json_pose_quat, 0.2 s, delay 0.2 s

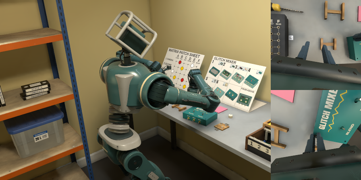R 468 -29 57, 0 3 -100, -80 -60 -2, 8. L 425 162 114, 45 -9 -89, -18 -98 0, 40. Base. Camera -654 -1226 828, 47 80 -37, 84 -53 -9
{"right": {"position": [0.468, -0.029, 0.057], "rotation": [0.014, -0.894, 0.448, 0.009], "gripper": 0.008}, "left": {"position": [0.425, 0.162, 0.114], "rotation": [0.024, 0.968, -0.088, 0.235], "gripper": 0.040}, "base": [0.000, 0.000, 0.000]}

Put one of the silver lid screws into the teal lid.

{"right": {"rotation": [0.009, -0.683, 0.731, 0.012], "gripper": 0.023}, "left": {"rotation": [0.024, 0.968, -0.088, 0.234]}}
